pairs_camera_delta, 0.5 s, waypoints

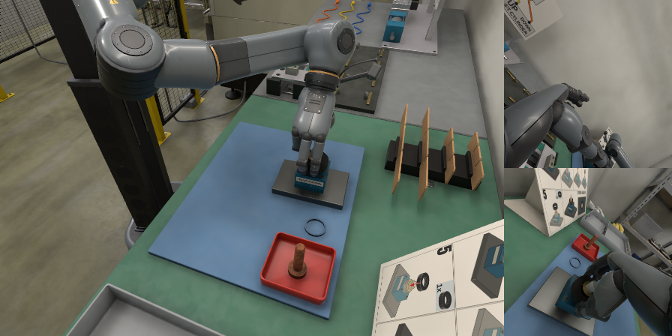R 126 -20 637, 4 72 69, -40 64 -65, 49, tips 17 14 124, 27 80 125, 6 79 124, -14 43 56. L 90 -578 928, -6 56 -83, -100 -2 6, 96, tips 17 13 122, 29 -106 124, 6 -107 125, -18 -107 121. Base. Camera 1379, -3 -72 -69

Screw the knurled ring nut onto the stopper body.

R: position x=-1 y=+1 z=+0 rotation rx=+0.1 ry=-0.3 rz=-0.1 grip=-14 thumb thumb_x=+3 thumb_y=+31 thumb_z=-7 index index_x=-1 index_y=-15 index_z=-3 middle middle_x=+0 middle_y=-14 middle_z=-4 ring ring_x=+0 ring_y=-1 ring_z=+0 | L: position x=+0 y=+0 z=-1 | base forward=+0 left=+0 turn_left=+0.0
